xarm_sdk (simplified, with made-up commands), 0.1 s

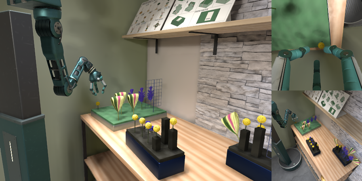R 447 5 190, 20 -3 -98, -40 91 -11, 43, tips 0 -30 152, 26 15 152, -26 15 152. Base. Camera -569 -897 489, 85 49 -21, 50 -86 1
arm.set_servo_cartesian([446.6, 5.0, 190.0, -173.5, 10.0, -154.9])
arm.set_gripper_position(248)
arm.move_thumb(0.0, -30.1, 152.2)
arm.move_index(25.9, 14.9, 152.3)
arm.move_middle(-25.6, 14.8, 152.2)
base.move(0.0, 0.0, 0.0)

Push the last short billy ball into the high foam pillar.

arm.set_servo_cartesian([452.9, 20.5, 162.9, -174.0, 10.5, -153.5])
arm.set_gripper_position(249)
arm.move_thumb(0.0, -29.6, 152.4)
arm.move_index(26.2, 15.5, 152.2)
arm.move_middle(-26.0, 14.6, 152.3)
base.move(-0.1, 0.0, 0.0)
